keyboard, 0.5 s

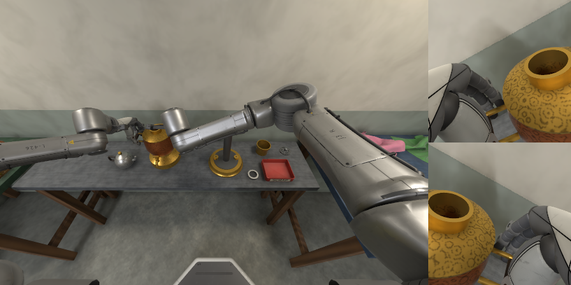R -171 485 499, -16 98 8, 0 -8 100, 43, tips 14 21 134, 25 82 136, 7 78 135, -11 74 131. L -338 486 496, 17 98 7, 0 7 -100, 43, tips 14 -22 134, 25 -84 135, 6 -79 135, -12 -76 131. Base. Head 0 46. Camera 684, 0 72 69, 100 0 0

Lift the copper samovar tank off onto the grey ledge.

R> a3 f47 x15 thumb -1 0 0 L> a3 f47 x15 thumb -1 0 0
